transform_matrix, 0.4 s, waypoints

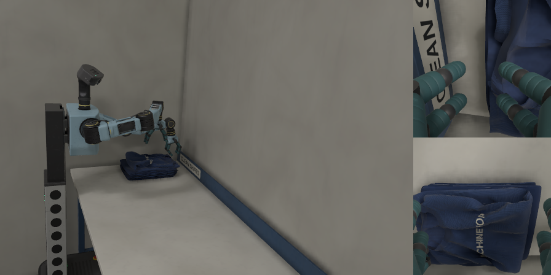R 489 55 1076, 0 0 -100, -100 -3 0, 112, tips 18 -66 131, 19 66 131, -19 66 131, -19 -66 131. L 674 230 926, 20 0 -98, -98 0 -20, 30, tips 18 23 131, 19 -23 131, -19 -24 131, -19 23 131. Base. Camera -146 -2070 1750, 40 87 -27, 91 -40 9
right matrix: 0.035 -0.999 0.000 0.489 -0.999 -0.035 0.002 0.055 -0.002 0.000 -1.000 1.076; gripper: 0.112; thumb: 0.018 -0.066 0.131; index: 0.019 0.066 0.131; middle: -0.019 0.066 0.131; ring: -0.019 -0.066 0.131
left matrix: 0.004 -0.980 0.199 0.674 -1.000 -0.003 0.003 0.230 -0.003 -0.199 -0.980 0.926; gripper: 0.030; thumb: 0.018 0.023 0.131; index: 0.019 -0.023 0.131; middle: -0.019 -0.024 0.131; ring: -0.019 0.023 0.131
base: 0.000 0.000 0.000

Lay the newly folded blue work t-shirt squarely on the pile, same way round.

right matrix: 0.035 -0.999 0.000 0.489 -0.999 -0.035 0.001 0.056 -0.001 0.000 -1.000 1.076
left matrix: 0.002 -0.972 0.236 0.611 -1.000 -0.001 0.003 0.288 -0.003 -0.236 -0.972 0.962; index: 0.019 -0.024 0.131
